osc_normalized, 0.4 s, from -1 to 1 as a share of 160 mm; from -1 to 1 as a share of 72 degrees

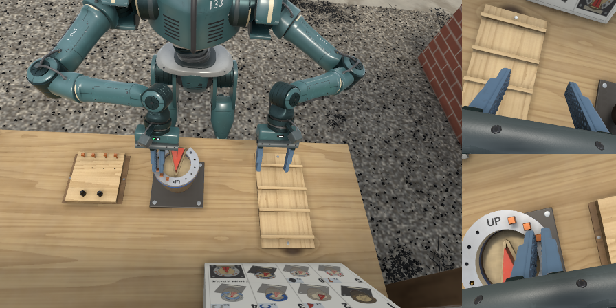R 499 -87 160, 44 -4 -90, -1 -100 4, 8. L 504 236 189, 52 0 -85, 1 -100 1, 70. Base. Camera 896 26 913, -51 11 -85, 3 99 11

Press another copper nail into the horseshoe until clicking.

[-0.001, -0.005, 0.000, -0.004, 0.002, 0.000, 0.58, 0.000, 0.000, 0.000, 0.000, 0.000, 0.000, -0.28, 0.000, 0.000, 0.000]
